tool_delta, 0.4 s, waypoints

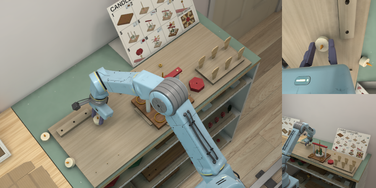R -248 1338 768, -26 94 -22, -67 0 75, 36. Base. Camera 1400, -4 84 54, 100 5 0

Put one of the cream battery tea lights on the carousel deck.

R354515427512500467464 B500500500
